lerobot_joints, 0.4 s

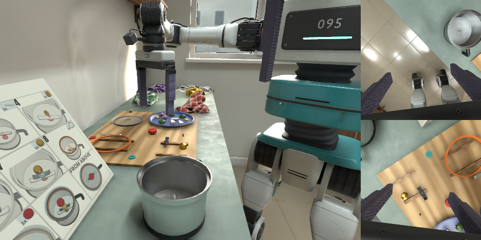R joints 93 78 -85 115 94 -96 41, 384 -374 165, 0 0 -100, -7 -100 0, 122. L joints 109 16 -84 80 -74 104 -112, 465 45 301, 0 0 -100, 0 -100 0, 128. Torso joints 379. Base. Camera 786 82 334, -71 -62 -33, -66 75 1
{"right_j1.pos": 92.5, "right_j2.pos": 77.7, "right_j3.pos": -85.2, "right_j4.pos": 114.9, "right_j5.pos": 93.8, "right_j6.pos": -96.4, "right_j7.pos": 41.4, "right_grip.pos": 95, "left_j1.pos": 108.8, "left_j2.pos": 15.6, "left_j3.pos": -83.9, "left_j4.pos": 80.3, "left_j5.pos": -73.6, "left_j6.pos": 103.7, "left_j7.pos": -112.4, "left_grip.pos": 100, "t1.pos": 379.0, "forward.pos": 0.0, "left.pos": 0.0, "turn_left.pos": 0.0}

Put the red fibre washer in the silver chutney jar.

{"right_j1.pos": 87.1, "right_j2.pos": 78.8, "right_j3.pos": -86.2, "right_j4.pos": 97.5, "right_j5.pos": 89.5, "right_j6.pos": -91.0, "right_j7.pos": 35.2, "right_grip.pos": 33, "left_j1.pos": 108.8, "left_j2.pos": 15.7, "left_j3.pos": -83.9, "left_j4.pos": 80.3, "left_j5.pos": -73.6, "left_j6.pos": 103.7, "left_j7.pos": -112.4, "left_grip.pos": 100, "t1.pos": 379.0, "forward.pos": 0.1, "left.pos": 0.0, "turn_left.pos": 0.0}
